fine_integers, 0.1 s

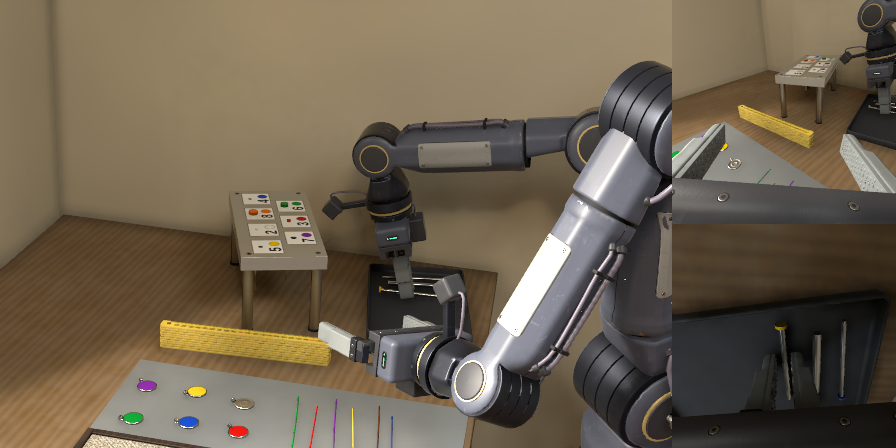R 539 69 18, -19 -17 -97, 68 -74 0, 13. L 316 375 140, 97 -17 -17, -20 -97 -15, 110. Camera -488 1219 760, 66 -64 -39, -68 -73 6
53895,6916,1816,28185,10950,-3662,1289,31563,37489,14036,23572,-3897,20175,11000

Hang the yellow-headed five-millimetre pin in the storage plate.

53928,6873,1738,28186,10946,-3660,0,31561,37486,14032,23569,-3906,20187,11000
